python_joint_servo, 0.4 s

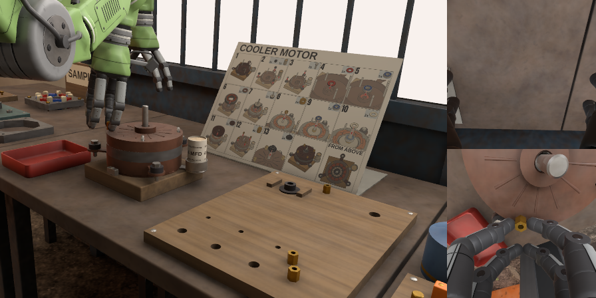R joints -46 -21 57 76 82 -162 -139, 291 72 102, -17 2 -98, -14 -99 0, 13, tips 19 -15 146, 18 14 147, -18 9 147, -18 -6 147. L joints 18 -14 73 49 128 137 38, 483 328 125, 0 0 -100, -31 95 0, 126, tips 19 86 139, 18 -86 139, -18 -86 139, -18 87 139. Torso joints 732. Base. Camera 40 -710 307, 54 78 -30, 83 -55 6
right.servo_j([-0.805, -0.367, 1.001, 1.321, 1.430, -2.835, -2.431])
right.gripper.move(0.013)
right.move_thumb(0.019, -0.015, 0.146)
right.move_index(0.018, 0.014, 0.147)
right.move_middle(-0.018, 0.009, 0.147)
right.move_ring(-0.018, -0.006, 0.147)
left.servo_j([0.312, -0.251, 1.269, 0.860, 2.231, 2.399, 0.667])
left.gripper.move(0.126)
left.move_thumb(0.019, 0.086, 0.139)
left.move_index(0.018, -0.086, 0.139)
left.move_middle(-0.018, -0.086, 0.139)
left.move_ring(-0.018, 0.087, 0.139)
torso.move(0.732)
base.move(0.000, 0.000, 0.000)

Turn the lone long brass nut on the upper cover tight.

right.servo_j([-0.794, -0.453, 1.017, 1.400, 1.141, -2.473, -1.908])
right.gripper.move(0.000)
right.move_thumb(0.018, -0.001, 0.141)
right.move_index(0.018, -0.006, 0.138)
right.move_middle(-0.018, -0.011, 0.137)
right.move_ring(-0.018, 0.013, 0.137)
left.servo_j([0.312, -0.251, 1.264, 0.863, 2.235, 2.393, 0.671])
left.move_thumb(0.019, 0.087, 0.139)
left.move_index(0.018, -0.087, 0.139)
left.move_middle(-0.018, -0.085, 0.140)
torso.move(0.734)
